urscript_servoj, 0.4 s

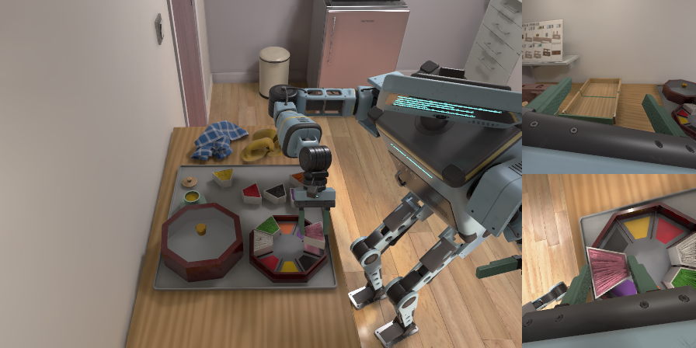R joints 124 32 -89 115 -99 62 22, 489 -2 94, 23 47 -85, 90 -43 0, 56. L joints 35 63 57 130 -96 68 -7, 430 453 388, 97 -25 -7, -26 -92 -30, 110. Torso joints 325. Base. Camera 954 577 970, -34 -66 -67, -89 45 0
servoj([2.1621, 0.5538, -1.5534, 2.0078, -1.7337, 1.0752, 0.3809]) # right
rq_move(126) # right
servoj([0.6097, 1.0917, 0.9893, 2.2613, -1.6725, 1.1825, -0.1252]) # left
rq_move(0) # left
set_torso([0.325])
set_base([0.000, 0.000, 0.0000])

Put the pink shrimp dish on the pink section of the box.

servoj([2.1191, 0.5523, -1.5769, 2.0118, -1.7924, 1.0501, 0.3927]) # right
rq_move(138) # right
